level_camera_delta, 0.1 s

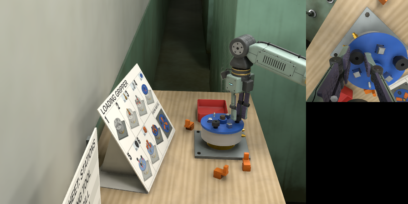R 297 665 1407, 1 100 -1, -82 0 -57, 26. Base. Camera 1656, 0 40 92, 100 0 0

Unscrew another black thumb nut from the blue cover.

R501498500500500500491 B500500500
